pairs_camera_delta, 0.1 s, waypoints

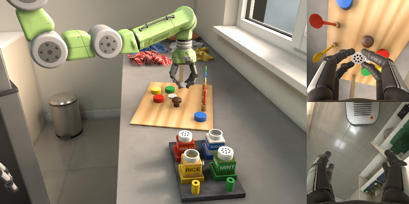R -344 182 475, 2 89 45, 77 -30 56, 126, tips 18 -74 147, 18 74 147, -18 74 147, -18 -74 147. L 121 -75 1051, 3 88 47, -100 6 -4, 15, tips 19 16 146, 18 -15 146, -18 -16 146, -18 17 146. Base. Camera 508, -2 -89 -46

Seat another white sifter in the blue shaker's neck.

R: position x=+0 y=-1 z=+1 rotation rx=+0.0 ry=+0.0 rz=-0.1 | L: position x=-24 y=+4 z=-86 rotation rx=-0.4 ry=-0.1 rz=+0.5 grip=-14 thumb thumb_x=+0 thumb_y=-3 thumb_z=-1 index index_x=+0 index_y=+5 index_z=-2 middle middle_x=+0 middle_y=+6 middle_z=-2 ring ring_x=+0 ring_y=-6 ring_z=-2 | base forward=+0 left=+0 turn_left=+0.0
